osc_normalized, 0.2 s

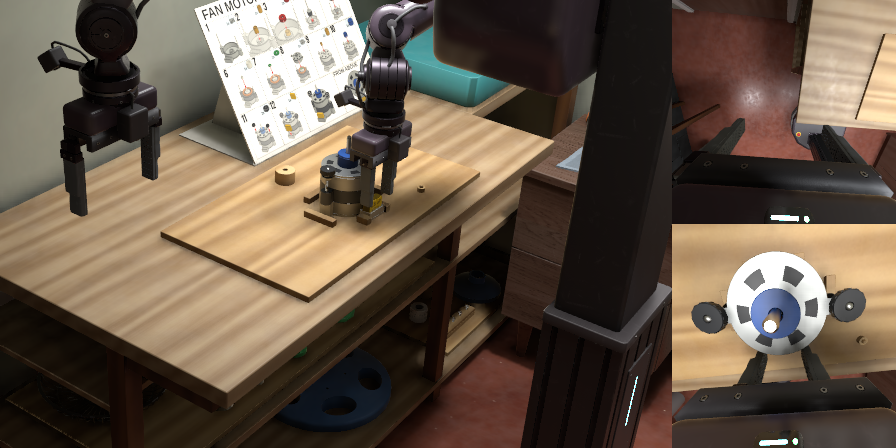R 374 -202 59, 0 0 -100, -4 -100 0, 48. L 401 369 294, 0 0 -100, 0 -100 0, 110. Base. Camera -478 1218 953, 47 -72 -50, -82 -57 6

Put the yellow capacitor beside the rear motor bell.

[-0.149, 0.006, 0.113, 0.000, 0.000, 0.000, 0.12, 0.000, 0.000, 0.000, 0.000, 0.000, 0.000, -1.00, 0.000, 0.000, 0.000]
